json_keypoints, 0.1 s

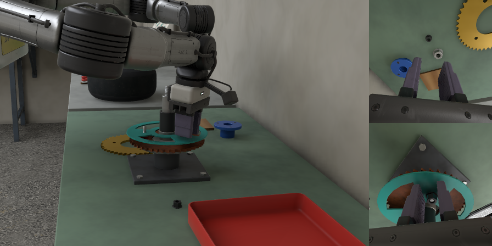R 500 -187 112, -6 3 -100, -51 -86 0, 23. L 534 45 161, 0 0 -100, -92 38 0, 30. Base. Camera 419 -1238 418, 7 96 -27, 100 -6 3
{"right": {"points": [507.5, -191.5, 232.1, 511.0, -168.9, 112.4, 489.2, -206.0, 112.4]}, "left": {"points": [533.7, 45.4, 281.4, 510.5, 54.7, 161.4, 556.8, 35.7, 161.4]}, "base": [0.0, 0.0, 0.000]}

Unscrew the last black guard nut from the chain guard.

{"right": {"points": [500.7, -198.7, 231.5, 514.3, -180.2, 111.8, 477.9, -203.0, 111.8]}, "left": {"points": [533.9, 45.4, 281.2, 510.7, 54.8, 161.2, 557.0, 35.8, 161.2]}, "base": [0.0, 0.2, 0.000]}
